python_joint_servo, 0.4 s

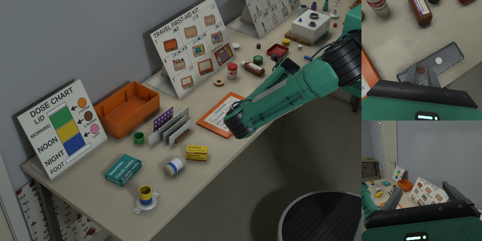R joints 24 40 -4 141 -114 55 -13, 501 -162 482, 66 75 -7, 73 -60 33, 110. L joints 41 24 -82 110 21 -72 -129, 475 -27 22, 42 -28 -87, -56 -83 0, 29. Torso joints 728. Base. Camera -461 1435 1319, 54 -53 -65, -70 -71 -1
right.servo_j([0.421, 0.697, -0.069, 2.453, -1.993, 0.961, -0.234])
right.gripper.move(0.110)
left.servo_j([0.709, 0.421, -1.426, 1.912, 0.361, -1.251, -2.256])
left.gripper.move(0.029)
torso.move(0.728)
base.move(0.000, 0.000, 0.000)

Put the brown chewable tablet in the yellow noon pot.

left.servo_j([0.709, 0.421, -1.426, 1.909, 0.362, -1.249, -2.257])
left.gripper.move(0.015)
